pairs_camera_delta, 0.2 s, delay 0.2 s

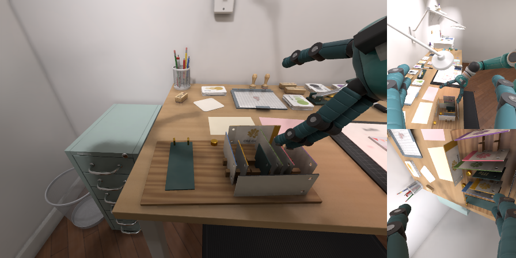R 158 -50 263, -38 21 90, -19 93 -30, 126, tips 0 -75 146, 12 74 147, -12 74 147. L -97 -328 64, 98 13 14, 4 57 -82, 126, tips 0 75 145, 12 -74 147, -12 -74 147. Base. Head -1 35. Camera 286, 0 -82 -57

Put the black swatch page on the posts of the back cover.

R: position x=+4 y=+8 z=-1 rotation rx=-3.0 ry=-0.5 rz=-1.0 grip=-2 thumb thumb_x=+0 thumb_y=+7 thumb_z=+0 index index_x=+0 index_y=-7 index_z=+0 middle middle_x=+0 middle_y=-7 middle_z=+0 | L: position x=+4 y=+10 z=+9 rotation rx=-1.0 ry=-1.4 rz=+0.3 grip=-3 thumb thumb_x=+0 thumb_y=-8 thumb_z=+0 index index_x=+0 index_y=+8 index_z=+0 middle middle_x=+0 middle_y=+8 middle_z=+0 | base forward=+0 left=+0 turn_left=+0.0 | head pan=+0.3 tilt=+0.3
